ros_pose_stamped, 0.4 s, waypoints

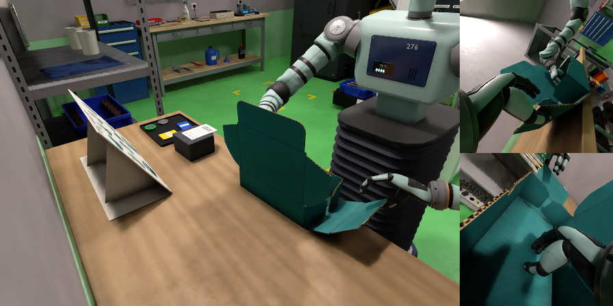R 521 -57 815, 0 0 -100, 19 98 0, 28, tips 12 18 104, 18 60 105, 3 59 105. L 450 186 893, 42 -56 -72, -29 67 -68, 43, tips 13 -11 105, 17 -66 105, 3 -67 105. Base. Camera 1024 427 1355, -48 -71 -52, -81 58 -4
right_pose: {position: {x: 0.5214, y: -0.0566, z: 0.8146}, orientation: {x: -0.095, y: -0.995, z: 0.001, w: 0.001}}
right_gripper: {position: 0.0282}
right_thumb: {thumb_x: 0.0120, thumb_y: 0.0185, thumb_z: 0.1040}
right_index: {index_x: 0.0181, index_y: 0.0599, index_z: 0.1047}
right_middle: {middle_x: 0.0032, middle_y: 0.0586, middle_z: 0.1048}
left_pose: {position: {x: 0.4496, y: 0.1857, z: 0.8929}, orientation: {x: -0.218, y: 0.901, z: -0.344, w: 0.147}}
left_gripper: {position: 0.0430}
left_thumb: {thumb_x: 0.0131, thumb_y: -0.0109, thumb_z: 0.1047}
left_index: {index_x: 0.0174, index_y: -0.0663, index_z: 0.1051}
left_middle: {middle_x: 0.0034, middle_y: -0.0667, middle_z: 0.1053}
base: {forward: 0.0000, left: 0.0000, turn_left: 0.000}

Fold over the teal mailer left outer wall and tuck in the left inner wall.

right_pose: {position: {x: 0.5217, y: -0.0580, z: 0.8070}, orientation: {x: -0.095, y: -0.996, z: 0.000, w: 0.001}}
right_gripper: {position: 0.0090}
right_thumb: {thumb_x: 0.0135, thumb_y: 0.0313, thumb_z: 0.1017}
right_index: {index_x: 0.0171, index_y: 0.0519, index_z: 0.1037}
right_middle: {middle_x: 0.0032, middle_y: 0.0558, middle_z: 0.1046}
left_pose: {position: {x: 0.4861, y: 0.1272, z: 0.9363}, orientation: {x: -0.178, y: 0.913, z: -0.345, w: 0.130}}
left_gripper: {position: 0.0418}
left_thumb: {thumb_x: 0.0128, thumb_y: -0.0123, thumb_z: 0.1045}
left_index: {index_x: 0.0173, index_y: -0.0659, index_z: 0.1051}
left_middle: {middle_x: 0.0034, middle_y: -0.0663, middle_z: 0.1052}
